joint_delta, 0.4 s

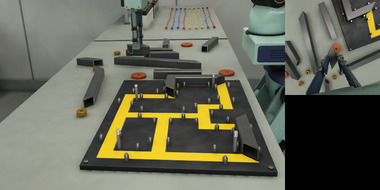R joints -31 26 -21 102 11 54 12, 500 118 974, 1 0 -100, 12 99 0, 29. Torso joints 348. Base. Camera 324 1313 1251, 13 -92 -37, -99 -12 -5

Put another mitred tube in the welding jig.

R370446530573471477643471 B500500500
